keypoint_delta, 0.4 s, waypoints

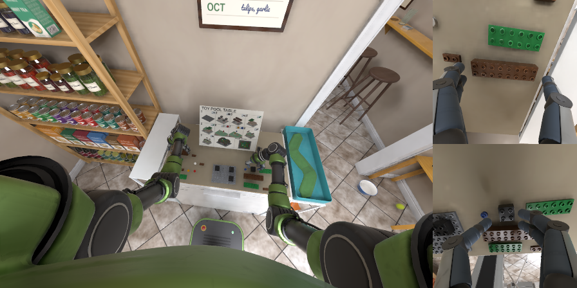R 247 883 386, 0 100 0, 99 0 -12, 45, tips 0 -31 145, 12 30 146, -12 30 146. L -270 889 519, 0 100 0, -99 0 10, 126, tips 0 75 146, 12 -75 146, -12 -74 146. Base. Camera 946, 0 84 54, 100 0 0

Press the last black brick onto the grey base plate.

R503505500498500501507499499t500499500i500500500m500500500 L500500500504501499495501500t500500499i500500500m500500500 B500500500
